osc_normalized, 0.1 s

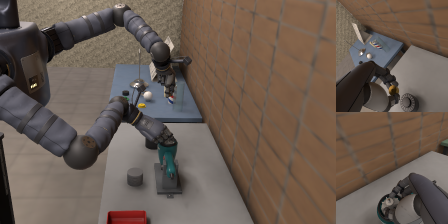R 552 126 159, 45 55 -71, 77 -63 0, 12, tips 15 29 124, 15 67 125, 7 45 63, -10 42 56, -22 41 51. L 539 297 268, 0 0 -100, -18 -98 0, 13, tips 15 -33 124, 24 -60 125, 7 -62 125, -10 -43 56, -22 -42 51. Camera 612 -1001 735, -5 92 -39, 100 8 5

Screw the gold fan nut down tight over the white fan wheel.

[-0.043, -0.049, 0.074, 0.000, 0.000, 0.000, 0.14, 0.000, -0.052, 0.001, 0.000, 0.048, 0.001, 0.000, 0.000, 0.015, 0.000, 0.004, -0.010, -0.001, 0.005, 0.014, 0.019, -0.136, -0.051, -0.001, 0.000, 0.097, 0.99, 0.000, 0.000, 0.000, 0.000, 0.000, 0.000, 0.000, 0.000, 0.000, 0.000, 0.000, 0.000, 0.000, 0.000, 0.000]
